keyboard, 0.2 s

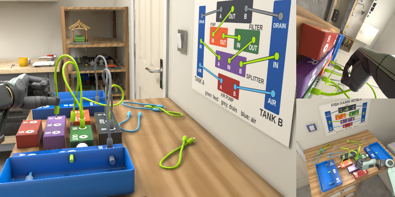R -261 232 899, 80 21 57, -55 -13 82, 0, tips 23 46 129, 25 63 132, 8 54 75, -14 52 67. Base. Camera 371, 0 25 97, 100 0 0

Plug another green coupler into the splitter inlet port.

> f5
